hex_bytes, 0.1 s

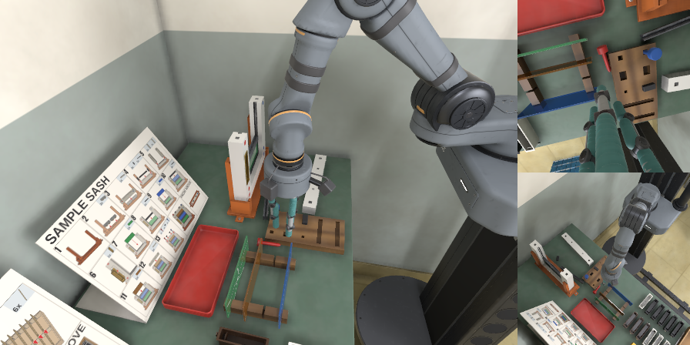R 47 578 495, 0 100 1, -30 -1 95, 31. Base. Camera 1468, -2 64 77, 100 3 0

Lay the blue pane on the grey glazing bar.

8546F8843800800800C21800800800
